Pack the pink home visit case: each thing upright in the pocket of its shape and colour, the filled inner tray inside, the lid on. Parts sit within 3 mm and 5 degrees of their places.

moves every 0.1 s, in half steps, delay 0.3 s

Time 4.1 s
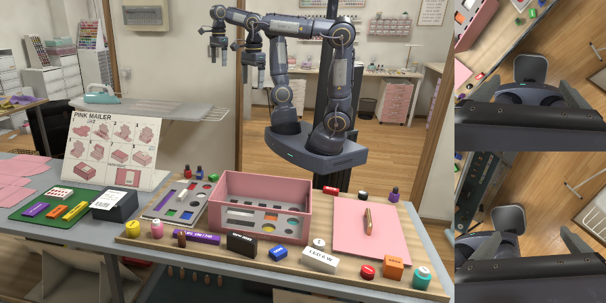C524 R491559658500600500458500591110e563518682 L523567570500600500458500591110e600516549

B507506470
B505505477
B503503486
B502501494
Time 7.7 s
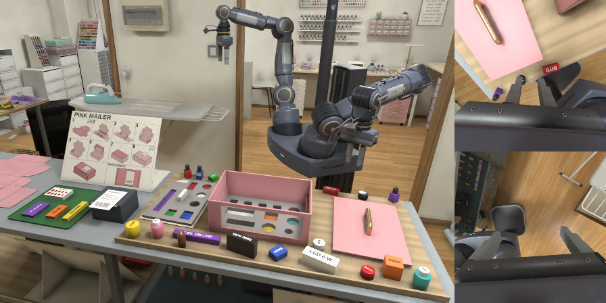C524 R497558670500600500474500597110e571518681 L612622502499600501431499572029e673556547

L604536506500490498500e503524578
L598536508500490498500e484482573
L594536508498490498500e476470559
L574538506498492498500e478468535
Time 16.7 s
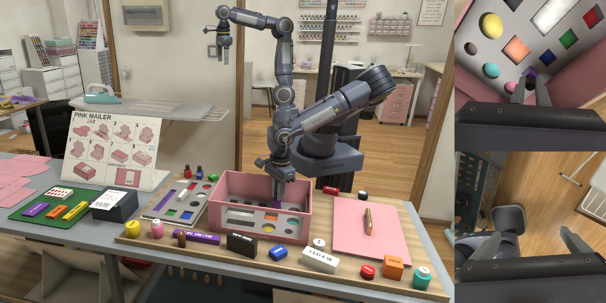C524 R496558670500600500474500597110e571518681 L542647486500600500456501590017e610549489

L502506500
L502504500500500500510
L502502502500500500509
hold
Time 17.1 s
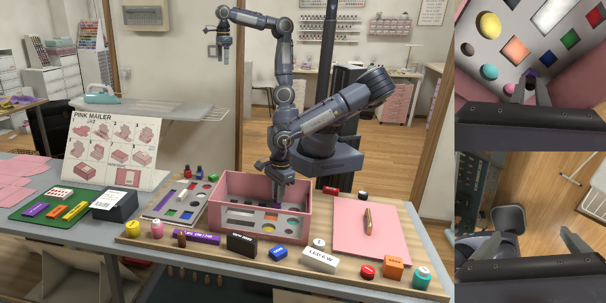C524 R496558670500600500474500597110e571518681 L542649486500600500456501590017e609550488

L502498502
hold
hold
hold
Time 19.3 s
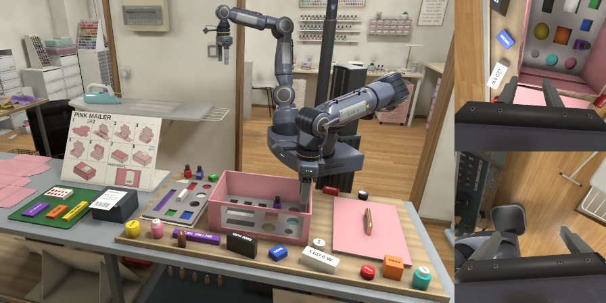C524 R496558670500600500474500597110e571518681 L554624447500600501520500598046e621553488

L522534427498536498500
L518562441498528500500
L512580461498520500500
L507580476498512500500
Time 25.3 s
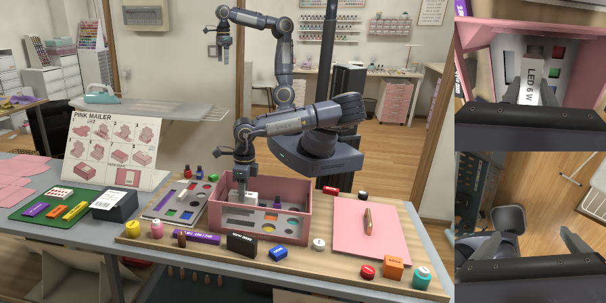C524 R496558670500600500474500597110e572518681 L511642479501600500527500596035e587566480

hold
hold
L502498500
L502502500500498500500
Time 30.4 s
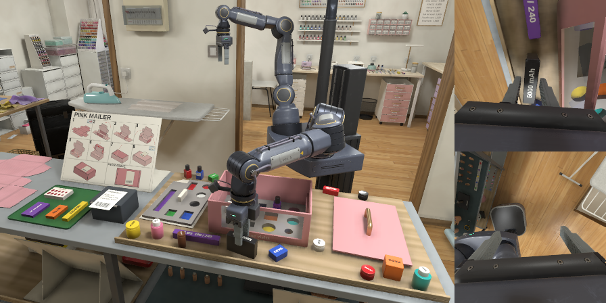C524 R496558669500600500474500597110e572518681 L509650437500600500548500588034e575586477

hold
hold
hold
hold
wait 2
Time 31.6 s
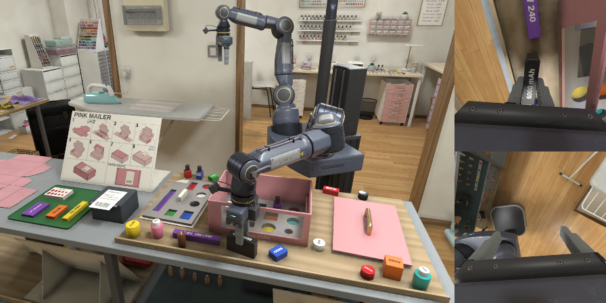C524 R496558669500600500474500597110e572518681 L509650437500600500548500588023e576586477

L509392521500498500500
L508396539500492500500
L503412556500486500500
L499446578500480500500
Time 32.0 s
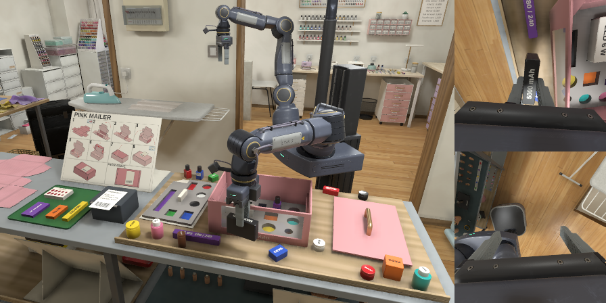C524 R496558669500600500474500597110e572518681 L509632437500600500548500588023e575578479

L499482592500476500500
L501528588502478500500e534482500
L504564574502482502500
L503588548
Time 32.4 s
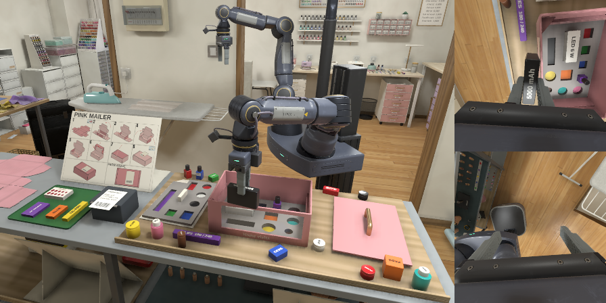C524 R496558670500600500474500597110e572518681 L509615449500600499540501592023e580567481

L502594528502494500500
L501584512
L502566504
L502544502
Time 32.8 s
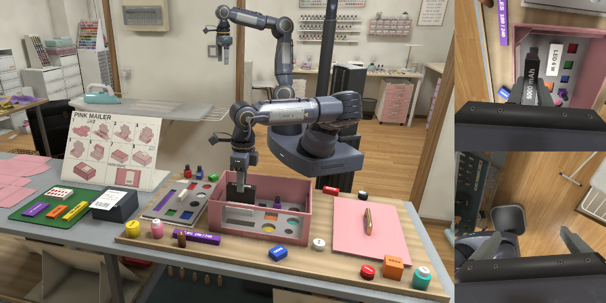C524 R496558670500600500474500597110e572518681 L509626464500600499528501596023e586566480

L502524502
L502510502
hold
hold
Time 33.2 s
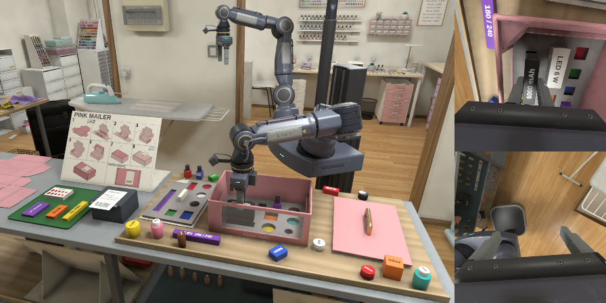C524 R496558669500600500474500597110e572518681 L509642465500600500526500597023e586573477

hold
L500498502
L500504502
L502508502
L502510500
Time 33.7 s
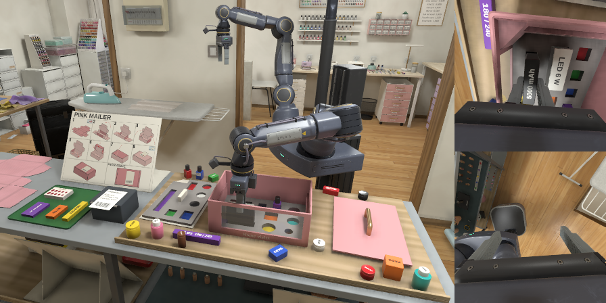C524 R496558670500600500474500597110e572518681 L509643465500600500526500597023e586574477

L502508500
L502508502
L502508502
L502508502
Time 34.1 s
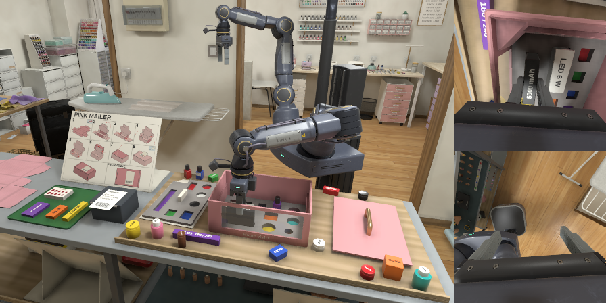C524 R496558670500600500474500597110e572518681 L509645465500600500526500597023e586575477

L502508502
L502506502
L500504502500500500510
L500500502500500500508
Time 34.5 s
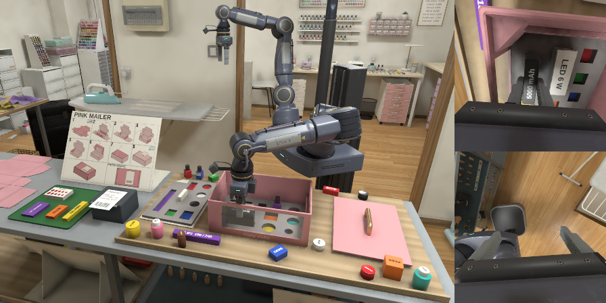C524 R496558670500600500474500597110e572518681 L509648465500600500526500597023e586576477

hold
L502498500
hold
hold
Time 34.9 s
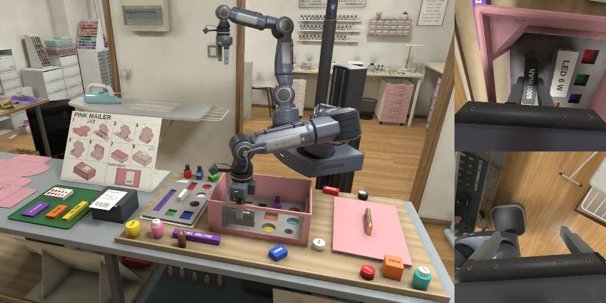C524 R496558670500600500474500597110e572518681 L509649465500600500526500597023e586576477

hold
hold
L502478502
L504456502
L506434500498498500500
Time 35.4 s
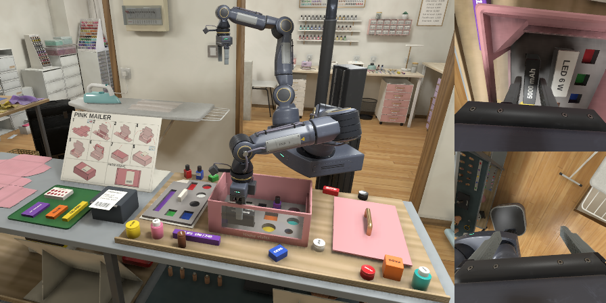C524 R496558670500600500474500597110e572518681 L509649465500600500526500597031e586577477

L514422495498494500500
L531412486500488500500
L550418473500482500503
L570444460500472500500
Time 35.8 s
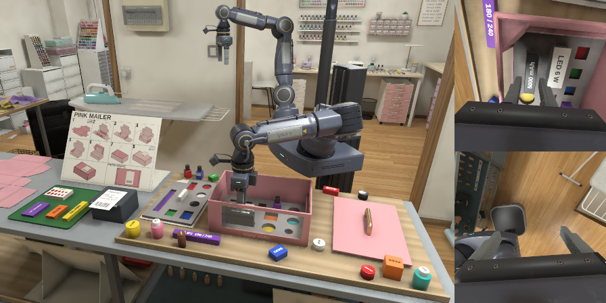C524 R496558670500600500474500597110e572518681 L510638465500600499525500597031e587572478

L587474453500466500500
L593490449502462500500
L593496449500462500500
L591498449500464500500
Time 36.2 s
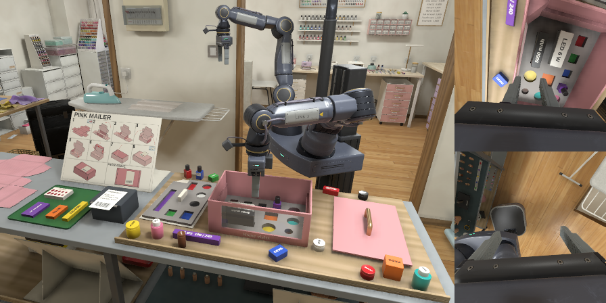C524 R496558670500600500474500597110e572518681 L522624458500600499508501600034e595563480

L595498450500462500500
L593500451500462500500
L593500449500462500500
L591498449500464500500
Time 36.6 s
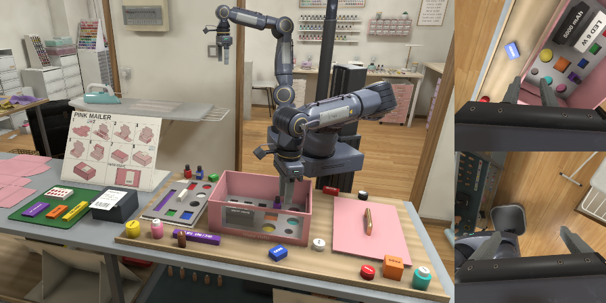C524 R496558670500600500474500597110e571518681 L545624446500600500477500597034e613558483

L595500448500464500500
L593506449500462500500
L591514451500462500500
L593520449500462498500
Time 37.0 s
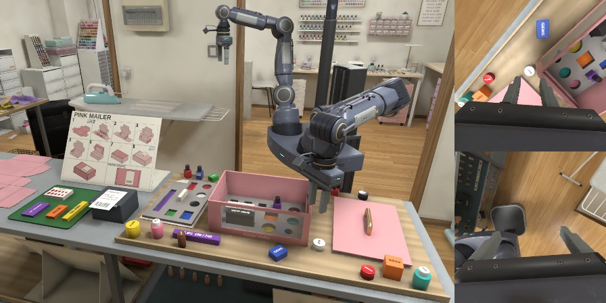C524 R496558669500600500474500597110e571518681 L563624435499600500453500588034e621557486

L591522451500464498500
L593524449498464500500
L593522449498464500500
L591522451500462500500
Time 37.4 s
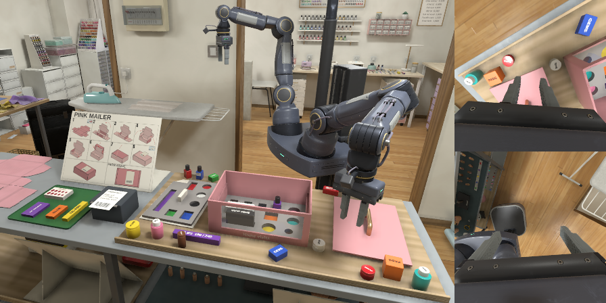C524 R496558669500600500474500597110e571518681 L585628423500600501428500569034e629560487

L593524449500462500500
L587524451498464500500
L581524457498468498500
L564528468500474498500
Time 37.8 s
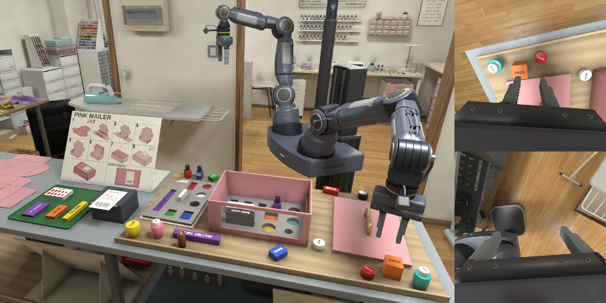C524 R496558669500600500474500597110e571518681 L605634412499600500411499546034e633568485

L543532479500482500500
L525530487498490500500
L508520496
L502508500
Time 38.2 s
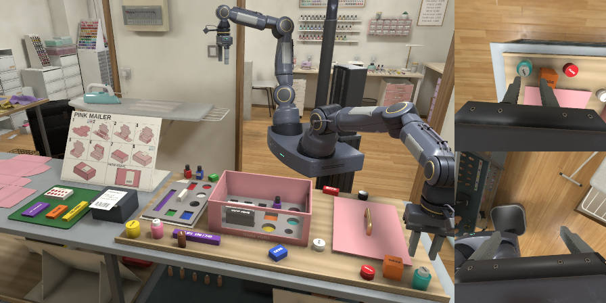C524 R496558669500600500474500597110e571518681 L619639404500600500404499528034e632575482

L500500502500500500500
hold
hold
L500498502
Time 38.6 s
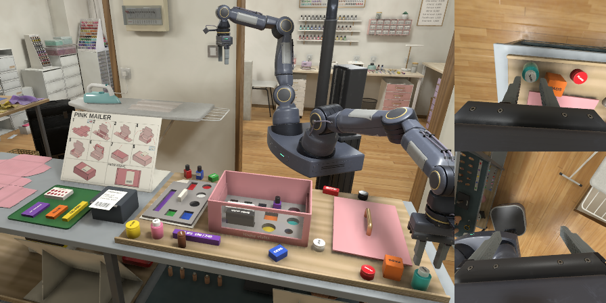C524 R496558670500600500474500597110e571518681 L621643403500600500403500526034e631578481

hold
L500498502
hold
L500498502
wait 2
L500506502
L500514502
L500520502
L500522502
L500518502
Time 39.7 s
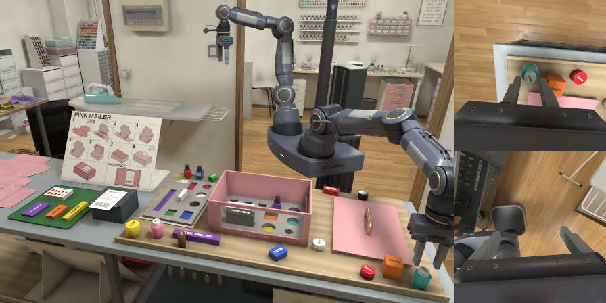C524 R496558669500600500474500597110e571518681 L621644403500600500403500526034e631579480

L500510502
L500504502
hold
hold
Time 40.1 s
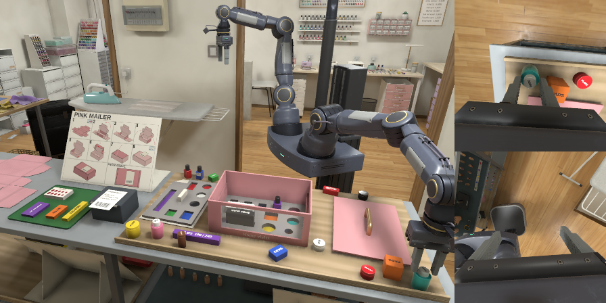C524 R496558669500600500474500597110e571518681 L621649403500600500403500526034e632581480

L500498504500500500466
hold
hold
hold
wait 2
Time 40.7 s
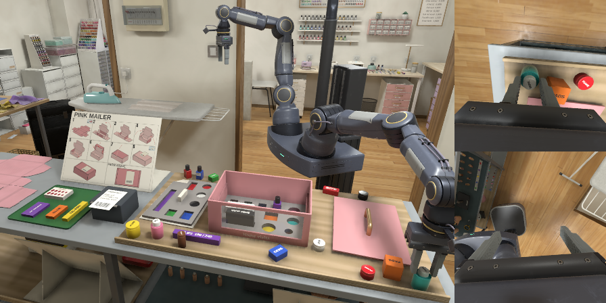C524 R496558669500600500474500597110e571518681 L620650403500600500403500526034e632582480

hold
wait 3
L500478502
L498456504
L489434513
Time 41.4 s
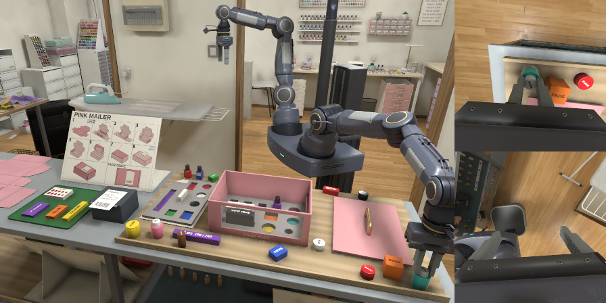C524 R496558669500600500474500597110e571518681 L620650403500600500403500526022e632582480

L478422525e503440518
L459426542
L440438559
L430450570
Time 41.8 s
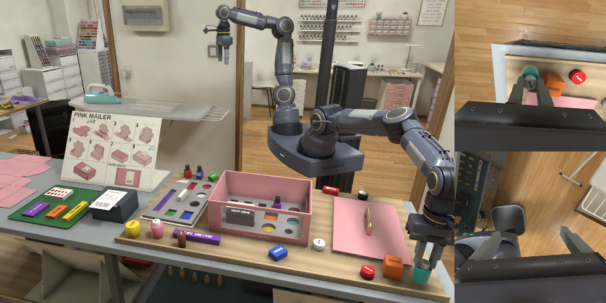C524 R496558669500600500474500597110e571518681 L619640405500600500403500526022e632573483

L425458576
L423464576
L423464576
L425464574
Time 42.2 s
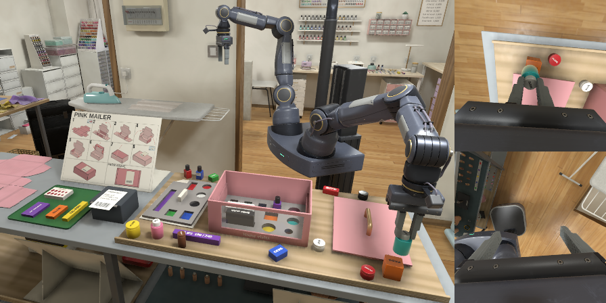C524 R496558670500600500474500597110e571518681 L605627417500600499403500526022e634558491

L423462574
L421462575
L423464574
L421470575
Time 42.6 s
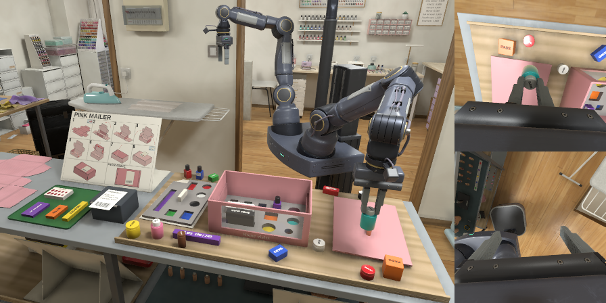C524 R496558669500600500474500597110e571518681 L589620433500600500403500526022e632546498

L421478577e467464524
L421490577
L423504574
L434534564
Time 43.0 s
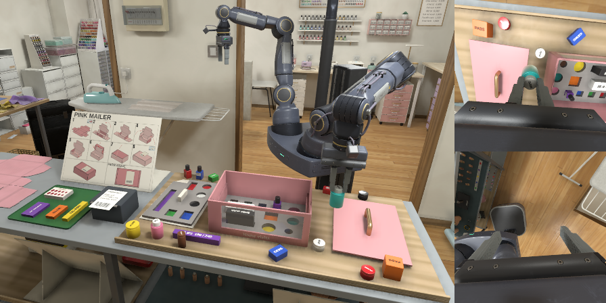C524 R496558670500600500474500597110e571518681 L574614447500600500403500526022e627540502

L451566549
L468588532
L483592517
L493584510
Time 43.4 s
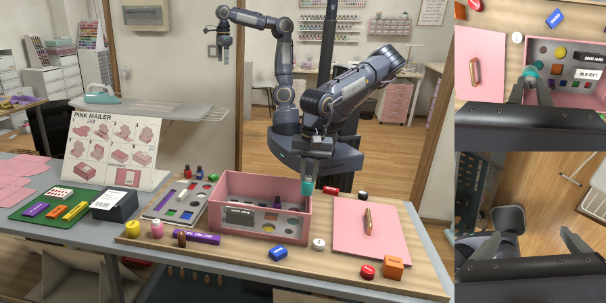C524 R496558670500600500474500597110e571518681 L556618463500600500403500526022e620538501

L498564506
L500542502
L502526502
L502510502
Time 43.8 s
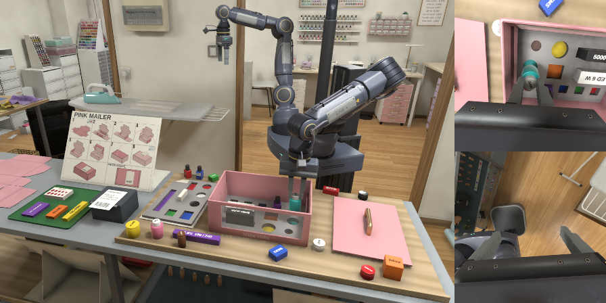C524 R496558669500600500474500597110e571518681 L552635467500600500403500526022e618545494

hold
hold
hold
hold
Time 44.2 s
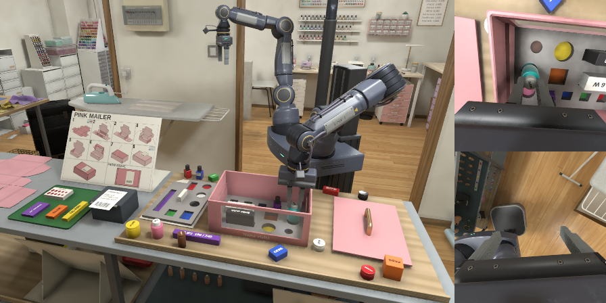C524 R496558670500600500474500597110e571518681 L552642467500600500403500526022e618548491

L504498500
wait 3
L502500502
L502506502
L502510502
L500510502
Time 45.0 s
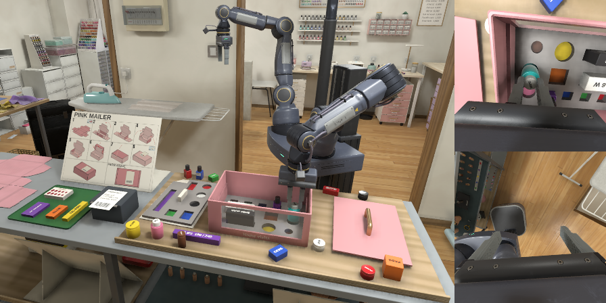C524 R496558670500600500474500597110e571518681 L552642467500600500403500526022e618548491

L500508500
L502508500
L502510502
L500510502
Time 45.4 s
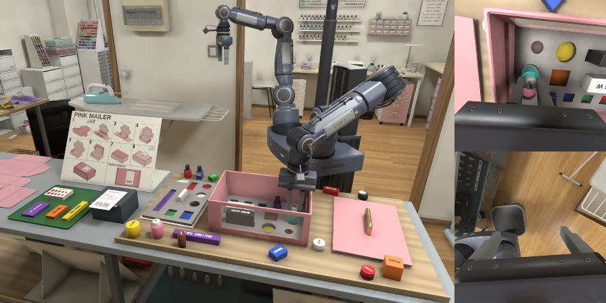C524 R496558670500600500474500597110e571518681 L552645467500600500403500526022e618549490

L500508502
L502506500
L502504500500500500510
L502500502500500500508
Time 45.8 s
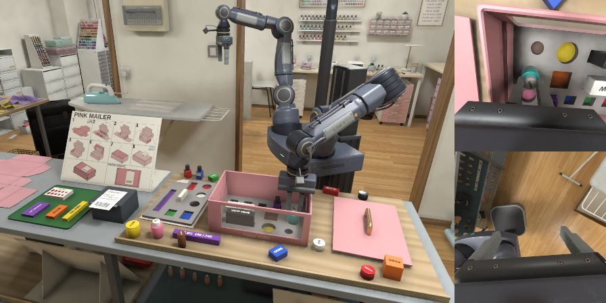C524 R496558670500600500474500597110e571518681 L552647467500600500403500526022e617551489

hold
hold
hold
hold
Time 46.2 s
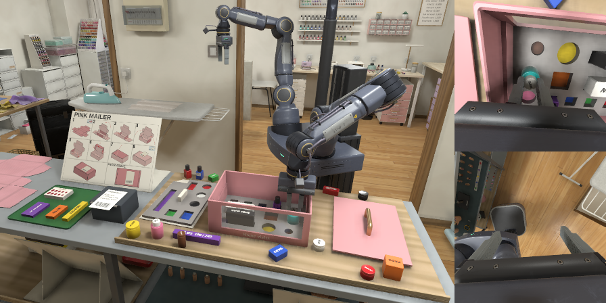C524 R496558670500600500474500597110e571518681 L552648467500600500403500526022e617551488

L502498500
hold
hold
hold
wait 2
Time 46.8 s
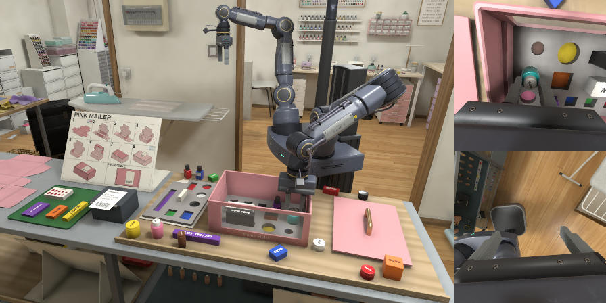C524 R496558670500600500474500597110e571518681 L552648467500600500403500526030e617551488

L502478502
L502456502
L502432502
L502416500
L506404496
L515406489
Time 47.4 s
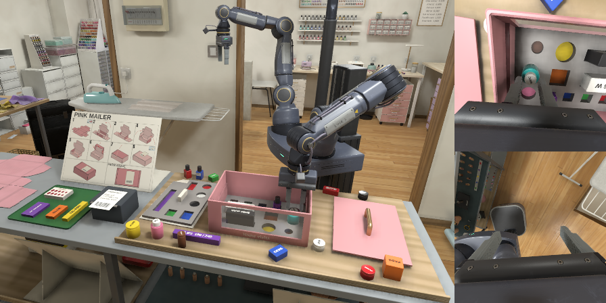C524 R496558669500600500474500597110e571518681 L552639467500600500403500526030e618547492

L540446464500502500500
L568494438500504500522e526502508
L581522427500504500500
L581528425500504500500
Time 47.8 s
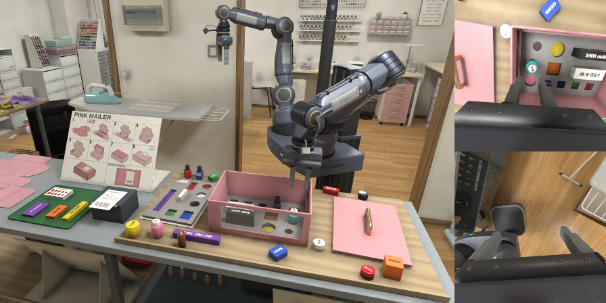C524 R496558670500600500474500597110e571518681 L555622464500600500403500526030e620540499

L581530425500504500500
L579530427500504498500
L579528427498504498500
L579528425498504500500
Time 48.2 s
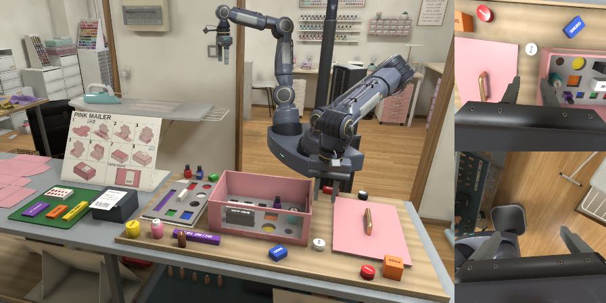C524 R496558670500600500474500597110e571518681 L573628447499600500404499529051e628545497

L581528425498504500500
L581530427498504500500
L574528430498504500500
L570528436500504498500
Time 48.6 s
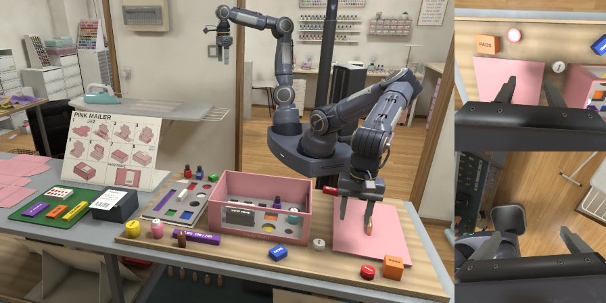C524 R496558670500600500474500597110e571518681 L588633432500600500405500532052e633552494

L553530449
L536536464498502500500
L519530483
L508520494
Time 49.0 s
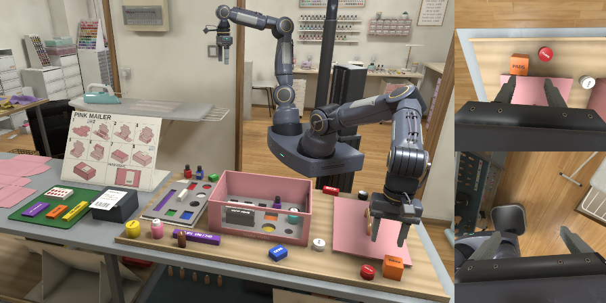C524 R496558669500600500474500597110e571518681 L604640417500600501406500535052e636564488

L502508500
L500502502
L500498502
hold
